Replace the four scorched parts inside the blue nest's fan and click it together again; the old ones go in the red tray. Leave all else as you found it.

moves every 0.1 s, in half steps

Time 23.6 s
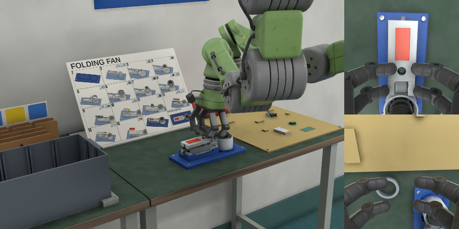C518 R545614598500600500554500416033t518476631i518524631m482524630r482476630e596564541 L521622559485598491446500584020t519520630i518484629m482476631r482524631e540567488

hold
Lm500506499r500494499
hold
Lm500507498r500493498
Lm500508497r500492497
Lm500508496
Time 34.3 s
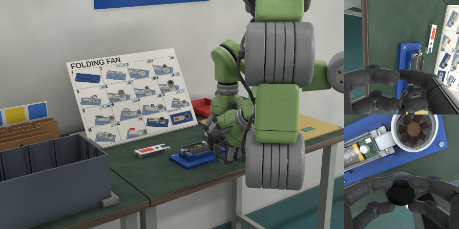C518 R536623546500600500595500531019t519482630i518517630m482516630r482482630e608566522 L526618524453566558460425553000t500500647i518489608m482489608r482511608e538576414

R497570459497430500500 L585556502529502520500
R499566477498458501500 L568542503523502515500
R501552492500484503500 L548528502516502510500
R502528499 L527514501508500504500
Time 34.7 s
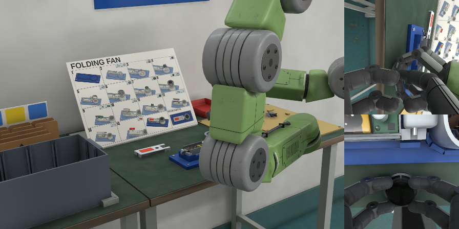C518 R535636541500600500584500554019t519482630i518517630m482516630r482482630e609569521 L538625525448552568468414541000t500500646i518489608m482489608r482511608e524580423

L512504498
Rm500488494 L503500497500500500500
hold
R500500500
hold
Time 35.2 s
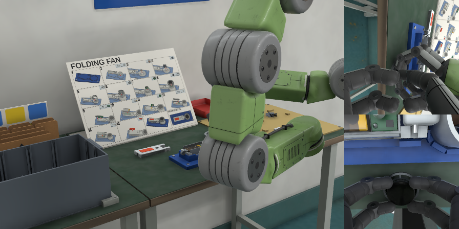C518 R535636541500600500584500554020t519482631i518518631m482515630r482483630e610570521 L539625525448551568468414540000t500500646i518489608m482489608r482511608e524580424

hold
R501500502
L501500502
Ri501484491
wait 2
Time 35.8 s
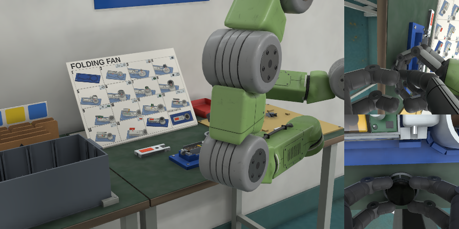C518 R535636541500600500584500554020t519482631i518518631m482515630r482483630e609570521 L539625525448551568468414540000t500500646i518489608m482489608r482511608e524580424

L504510515
L507522530
L509530539
L508536538
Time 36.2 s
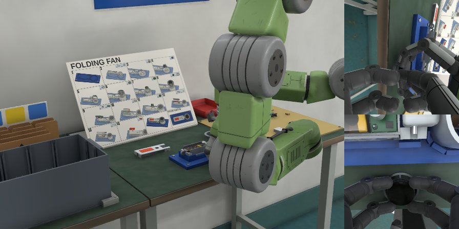C518 R535636541500600500584500554020t519482631i518518631m482515630r482483630e610570521 L540629530447551568468414540000t500500647i518489608m482489608r482511608e528583427

L505540527
L499538514
R503496500 L498524504
R502492499 L499518498
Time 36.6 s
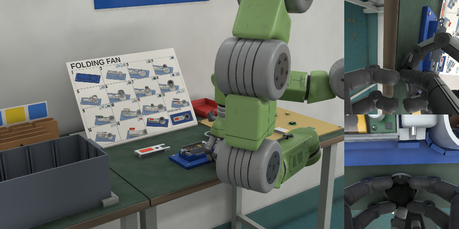C518 R535635541499600500584500554018t519482630i518516630m482514630r482485629e610570521 L540635534447550568469414539000t500504648i518489608m482489608r482511608e531584430

R502488499499500498500 L496516501497500500500
R500490500i501486493m501490495r501513492 Lt501495499
L494512505
Lt502491497
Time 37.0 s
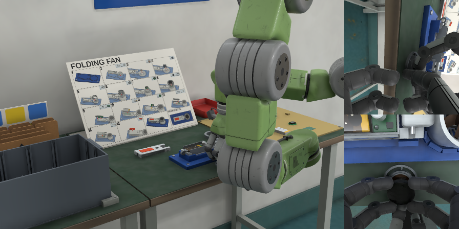C518 R535634541500600500584500554017t519483629i518516629m482514630r482485630e609569521 L540636535447551568469414540003t499508650i518489608m482489608r482511608e532585430

Lt502490497
Lt502489496
R501496502i501487494m501491495r501512492 Lt502488496
R507486505t499505497i501489495m501493496r501511493 Lt502487495
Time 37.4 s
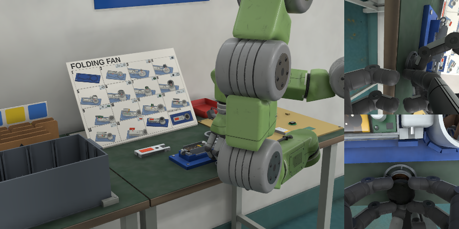C518 R535634541500600500584500554017t519483629i518516629m482514630r482485630e609569521 L540636535447550568469414540003t499508649i518489608m482489608r482511608e532585430

R516476513t499505498i501490496m501494497r501510494 L496506495t502486495
R540482529t500504498i501491496m501494497r501509494 L499488490t502485494
R564494543i501491496m501495497r501509494e544484487 L500464484496500495500t503484494e496496495
R572512546i501491497m501495498r501508495 L490436472496502480500t502484493e480474451
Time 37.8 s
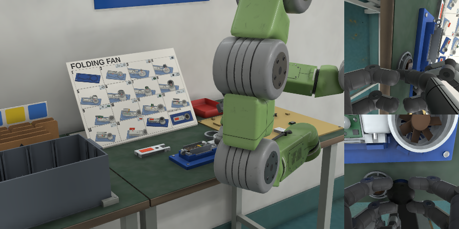C518 R545631548500600499584501554018t519482629i518516629m482514630r482485630e615567520 L540631533449553567466415541000t501494644i518489608m482489608r482511608e531584429

R563524538i501492497m501496498r501508495 L476418465497504466500t500498499
R536534522t500504499i501492497m501496498r501508495 L475424466499502464500t499506503
R511536507 L480444475500502472500t499509504
R501524502i501492497m501496498r501508495 L488472489500502484500
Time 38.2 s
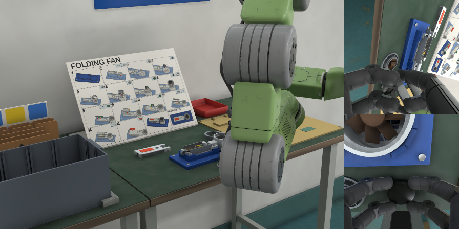C518 R551637552500600499584500554019t519482630i518516630m482514630r482485630e619567517 L536618526464564568449426543000t501498646i518489608m482489608r482511608e530577414

Ri501492497m501496498r501507496 L496490498501500494500t499503501
Ri501492496m501496497r501507495
Ri501492496m501496497r501507495
Rt500503499i501494498m501497499r501506497
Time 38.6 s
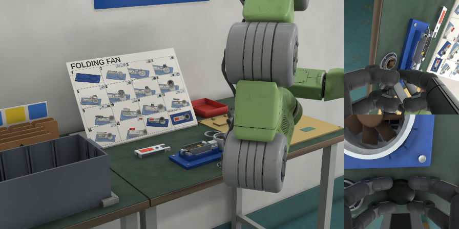C518 R551638552500600500584500554019t519482630i518516629m482514629r482484629e619567517 L536618527464564568448426543000t500500647i518489608m482489608r482511608e531576412

Rt500501500i500498500m500499500r500502499
Rt500499500i500500501m500501500r500499500
Ri500501500
Rt500498499i500501499m500502500r500498500
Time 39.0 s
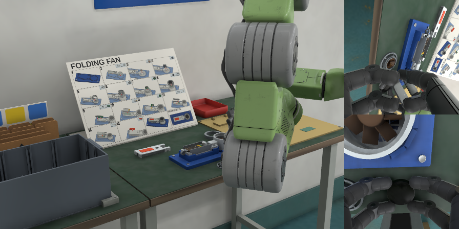C518 R551638552500600500584500554022t519480630i518518630m482515630r482483630e619567517 L536618527464564568448426543000t500500647i518489608m482489608r482511608e531576412

Rt500497499i500502499m500503500r500498500
Rt500494500i500506500m500508500r500493500
Ri500507500m500509500r500492500
Rt500498501i500505501m500506501r500494501
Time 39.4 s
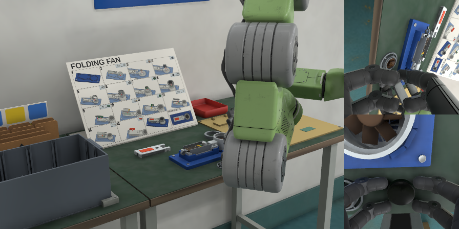C518 R551638552500600500584500554031t519475630i518523630m482522630r482478630e619568517 L536618527464564568448426543000t500500647i518489608m482489608r482511608e531576412

Rr500498501
hold
hold
R500480500 L493492514494500487500
R500458503498504501500 L482482531490498472500
